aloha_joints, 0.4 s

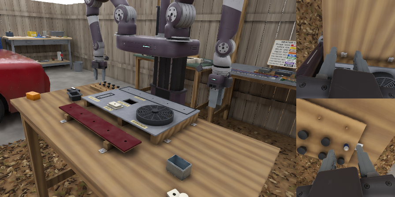R joints 78 34 59 100 -2 -12 -106, 107 -402 64, 1 1 -100, 51 -86 0, 46. L joints 80 17 59 103 21 0 -15, 102 430 134, 0 0 -100, 100 -6 0, 38. Torso joints 898. Base. Camera 834 717 413, -70 -63 -35, -68 73 5
[1.398, 0.295, 1.035, 1.806, 0.365, 0.002, -0.254, 0.41, 1.361, 0.597, 1.031, 1.737, -0.039, -0.216, -1.856, 0.49, 0.898, 0.000, 0.000, 0.000]

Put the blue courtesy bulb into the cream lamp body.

[1.398, 0.295, 1.036, 1.806, 0.365, 0.001, -0.254, 0.41, 1.360, 0.601, 1.033, 1.732, -0.010, -0.221, -1.883, 0.49, 0.898, 0.000, 0.000, 0.000]
